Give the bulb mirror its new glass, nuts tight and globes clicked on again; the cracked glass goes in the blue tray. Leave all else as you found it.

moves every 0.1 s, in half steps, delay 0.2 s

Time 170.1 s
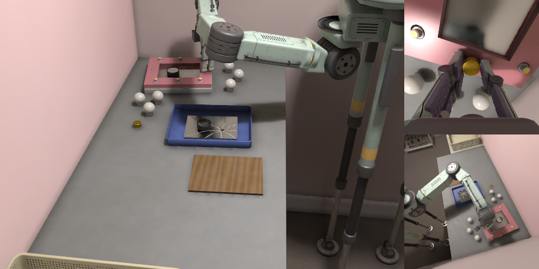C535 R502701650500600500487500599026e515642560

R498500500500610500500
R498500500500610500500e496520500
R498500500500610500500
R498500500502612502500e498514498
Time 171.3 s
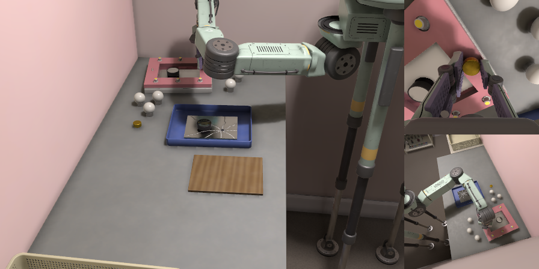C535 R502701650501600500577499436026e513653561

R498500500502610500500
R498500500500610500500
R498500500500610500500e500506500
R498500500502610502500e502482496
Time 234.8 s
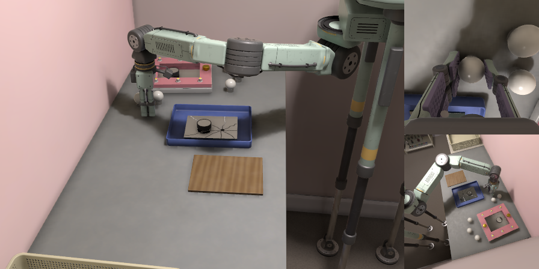C535 R455709587500600500501500600036e528638534

R500500500500500500490
hold
hold
hold
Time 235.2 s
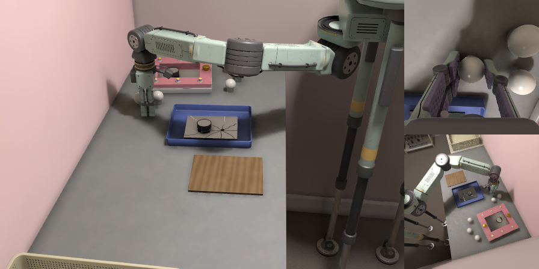C535 R455709587500600500501500600036e528638534

hold
R500482500
R500462504
R500444520
R501438542e494468530
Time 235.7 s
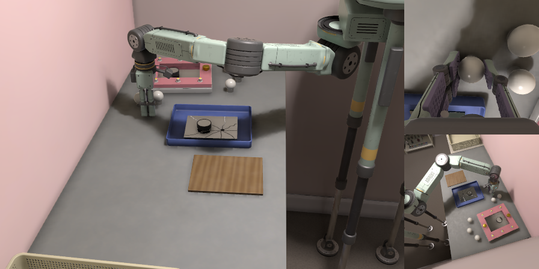C535 R455708587500600500501500600036e528638534

R501444568
R503454587e472498552
R502468598
R502478600
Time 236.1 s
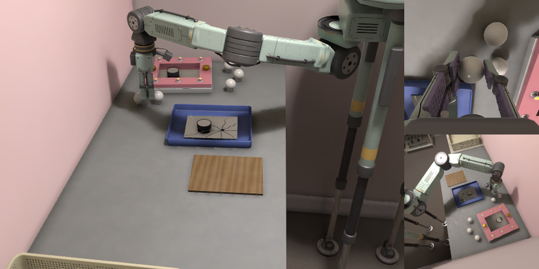C535 R455694598500600500501500600036e524633543

R502484602
R502490602e476498574
R502494602e480498579
R502496604e483502581
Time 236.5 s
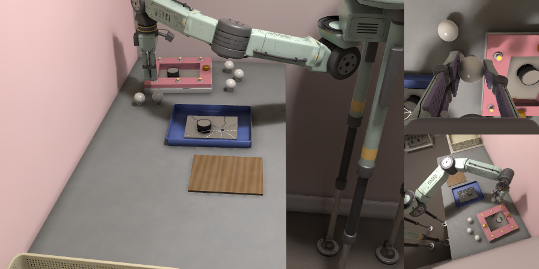C535 R456689617500600500501500600036e519634554

R502500602e485508583
R502504602e487510587
R502508604e493514592
R502510600e499516592
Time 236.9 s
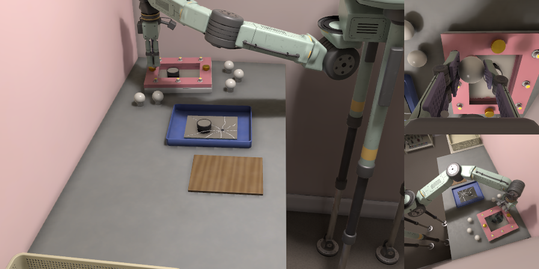C535 R456689640501600500501500600036e515634572

R503514593e503518589
R501514582e508518581
R501516558
R501518538
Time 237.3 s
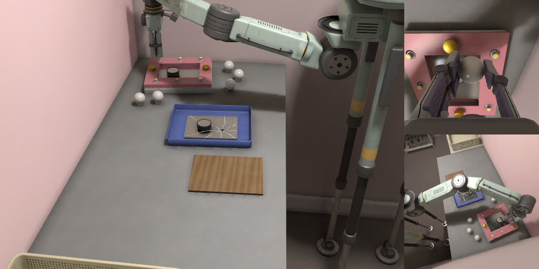C535 R457691664501600499501501600036e515639598

R499510518502498500500
R500504506
hold
hold
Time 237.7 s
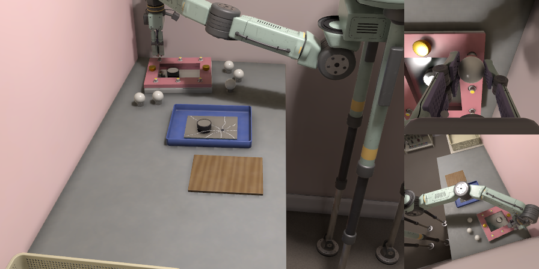C535 R457694671501600500500500600036e516641603

R500506500
R500512500
R500516500500500502500
R500516500
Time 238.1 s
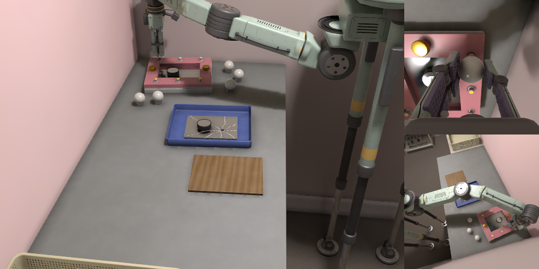C535 R457695671501600500500500600036e515642603

R500518500
R500522500
R500528500
R500538500
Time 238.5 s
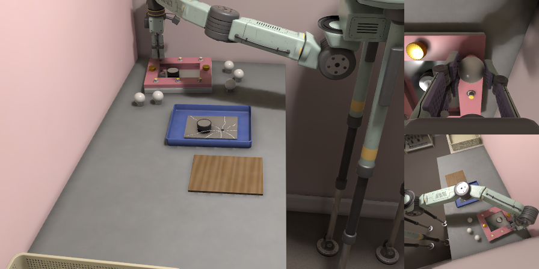C535 R457698671500600500500500600036e515643602

R500544500
R498544500
R498532500
R500520500e500500500
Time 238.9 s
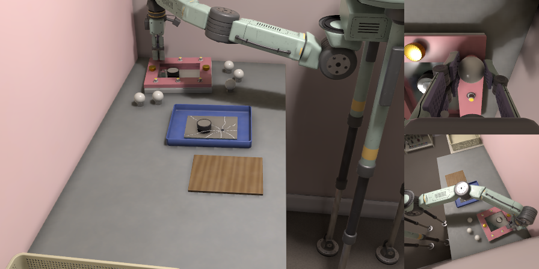C535 R457699671499600501500499600036e514644601

R500518500
hold
hold
R500506500
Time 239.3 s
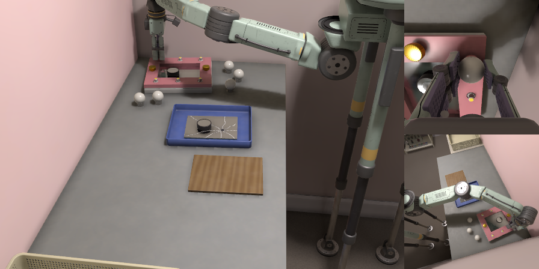C535 R457699671499600501500499600036e515643601

R500496500
R500494500
hold
hold
R500494500498500498515
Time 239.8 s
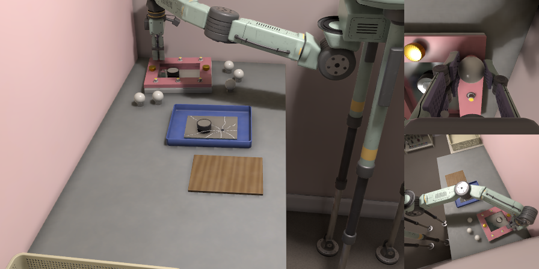C535 R457699671500600501500499600036e515643601

hold
hold
hold
hold
hold
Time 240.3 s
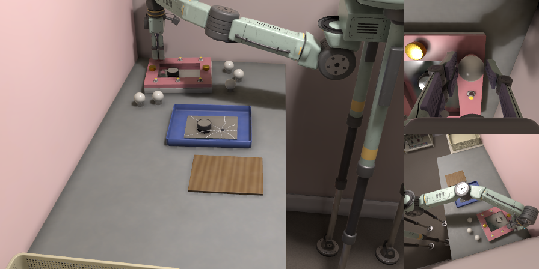C535 R457698671500600500500500600051e515643602

R500490500
R500470500
R510452497
R531444490
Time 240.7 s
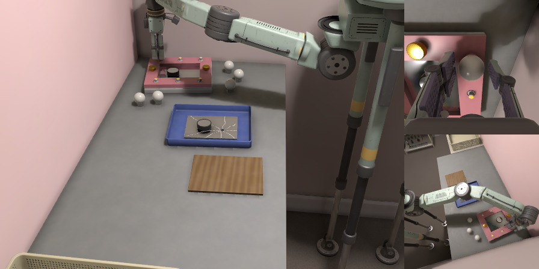C535 R457695671500600500500500600051e515642603

R558454481e501456434
R585474471e501454410
R601494464500500500500e504462402
R609504463e502484406
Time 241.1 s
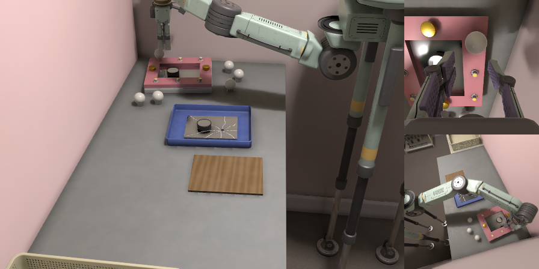C535 R465686668500600500500500600051e516636596

R607508463e500502420
R605510464
R605514464500500496500e503512438
R607516465e501522442
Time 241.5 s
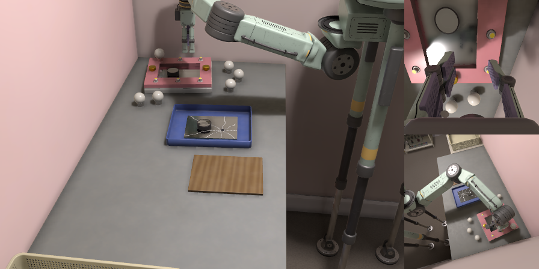C535 R491687659498600500500500600051e517631572

R605518464
R607520465
R601522466
R595524470e508500471
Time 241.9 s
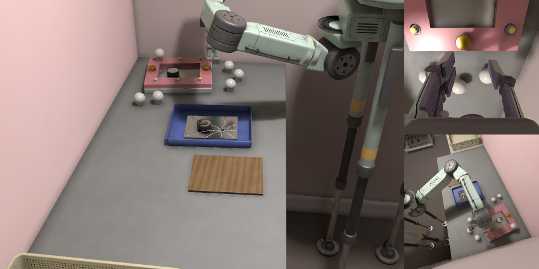C535 R514691651499600500500500600051e518633561

R576526474e508496481
R556524482e503502488
R531516490
R512510495
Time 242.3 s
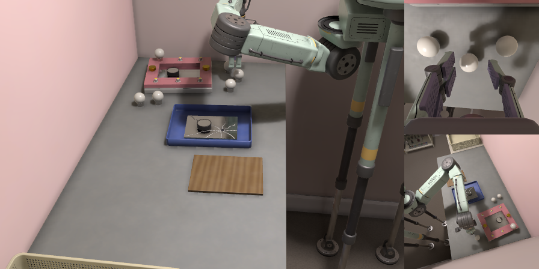C535 R529695646499600500500500600051e519633557

hold
R500500500
hold
R500510502
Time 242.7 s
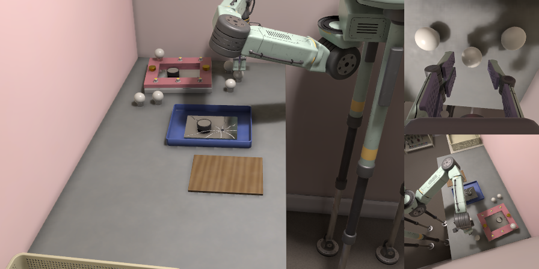C535 R532697645500600500500500600051e519633556

R500530502
R502544500
R502548500
R500540500
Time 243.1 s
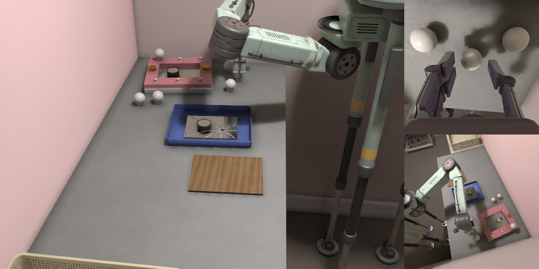C535 R532701646500600500500500600051e518635556

R500528500
R500512500
hold
hold
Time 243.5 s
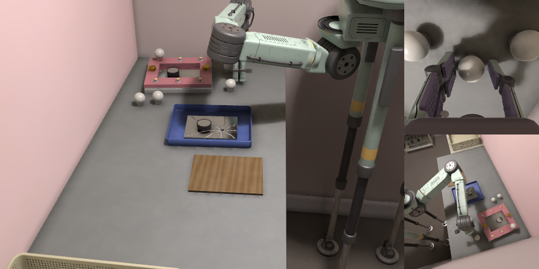C535 R532709646500600500500500600051e517639557

R500500500500500500478
hold
hold
hold
hold
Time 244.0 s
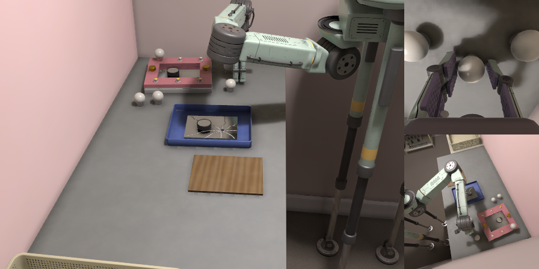C535 R532709645500600500500500600044e517639557

hold
hold
hold
R500500500500500500490
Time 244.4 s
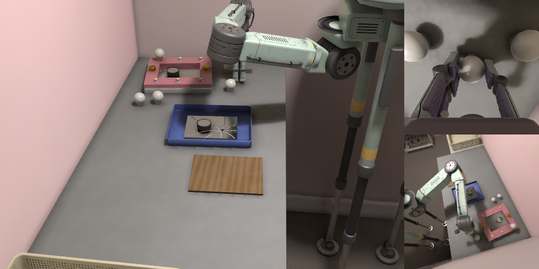C535 R532709645500600500500500600036e517639557

hold
hold
hold
hold
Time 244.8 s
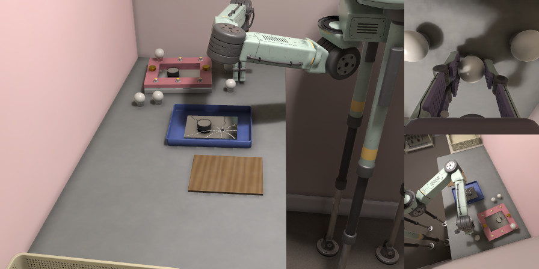C535 R532709646500600500500500600036e517639557

R500482500e504486500
R496464502e506478498
R479450510e506478504
R458446519e503482512
R435452529e498488524
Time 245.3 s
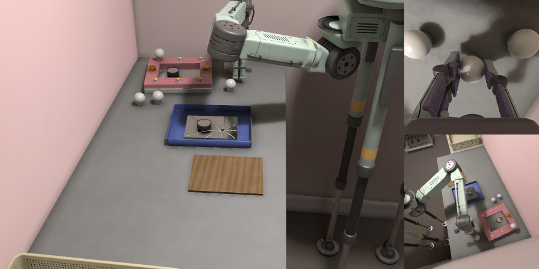C535 R531704646500600500500500600036e518636557

R419462536e493494534
R410472541e491498541
R410480543e490500545
R408486543
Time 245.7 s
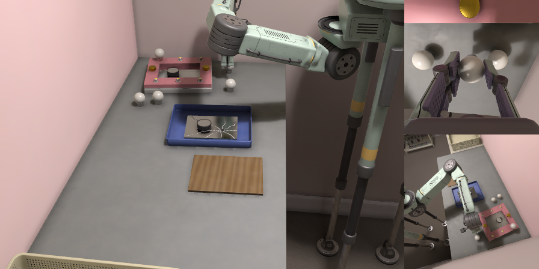C535 R516694652501600500500500600036e517634563

R410492543
R408498543
R410502541e493510560
R417506537e495510558
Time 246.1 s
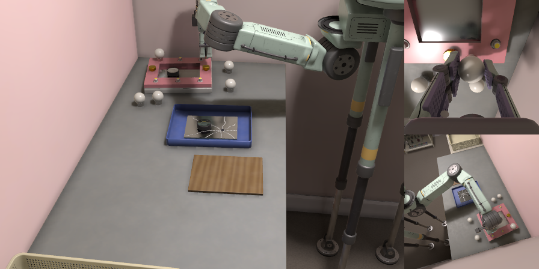C535 R497691662501600500500500600036e514637575

R429510532e496514554
R448516524e499510540
R467516515e498512526
R483510509e499508512
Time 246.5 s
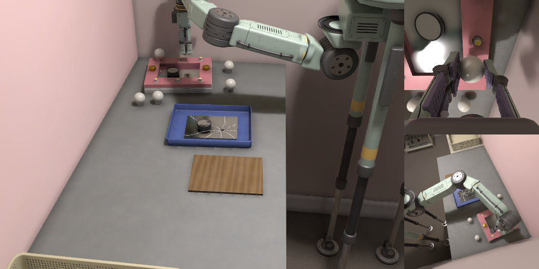C535 R480692670501600500500500600036e513639587

hold
hold
hold
R500506500
